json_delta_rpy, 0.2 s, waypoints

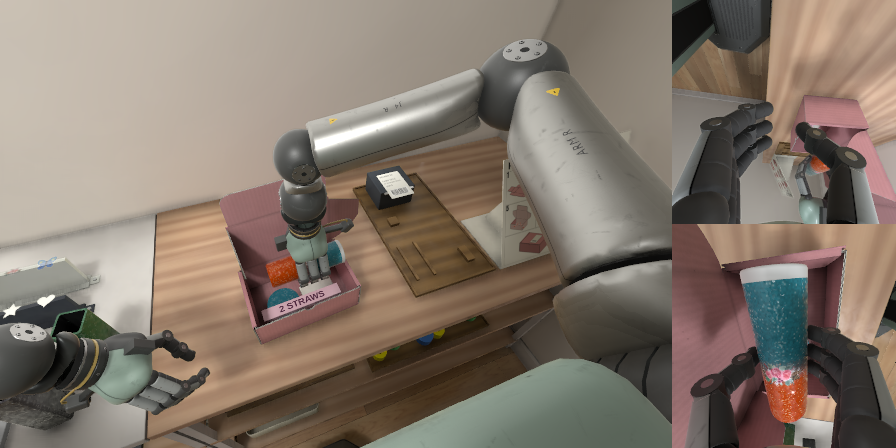R 513 -96 1013, 15 0 -99, -99 -5 -15, 49, tips 0 -35 145, 23 31 147, 0 32 147, -23 32 146. L 364 154 1028, 5 -50 -86, 100 10 0, 26, tips 0 23 145, 23 -21 147, 0 -21 146, -23 -21 147. Base. Head -20 48. Camera 130 -25 1573, 63 -23 -75, -34 -94 0

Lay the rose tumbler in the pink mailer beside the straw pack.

{"right": {"position": {"x": 5.4, "y": 22.1, "z": -27.1}, "rotation": {"roll": 0.4, "pitch": -0.3, "yaw": 0.6}, "grip": 0.27, "thumb": {"thumb_x": 0.0, "thumb_y": 16.4, "thumb_z": -4.0}, "index": {"index_x": 0.0, "index_y": -8.9, "index_z": -1.9}, "middle": {"middle_x": 0.0, "middle_y": -8.8, "middle_z": -1.8}, "ring": {"ring_x": 0.0, "ring_y": -8.8, "ring_z": -1.8}}, "left": {"position": {"x": -0.2, "y": 0.3, "z": 0.0}, "rotation": {"roll": 0.1, "pitch": 0.0, "yaw": 0.0}, "index": {"index_x": 0.0, "index_y": -0.5, "index_z": 0.1}, "middle": {"middle_x": 0.0, "middle_y": 0.1, "middle_z": 0.1}, "ring": {"ring_x": 0.0, "ring_y": 0.1, "ring_z": 0.1}}, "base": {"forward": -0.1, "left": 0.0, "turn_left": 0.0}}
